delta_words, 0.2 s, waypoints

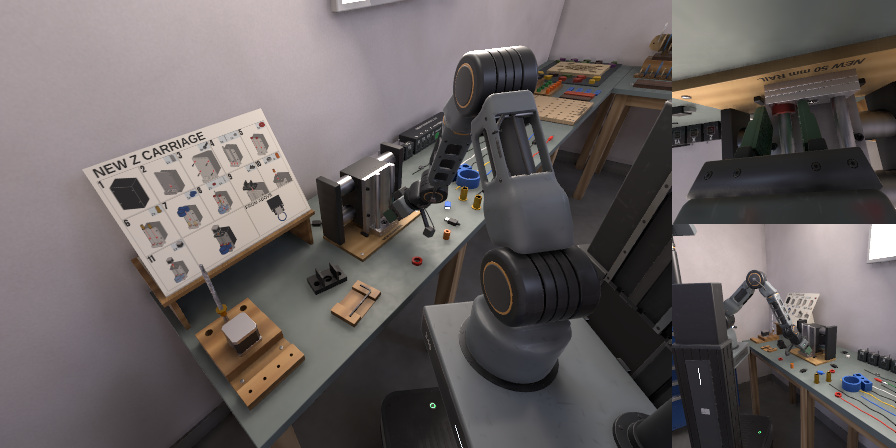R 130 581 797, -47 75 46, -71 0 -70, 34. Base. Camera 637, -5 61 79, 100 8 0

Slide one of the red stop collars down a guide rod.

R right 1 up 1 near 1 tipaway 0 open 9 B500500500
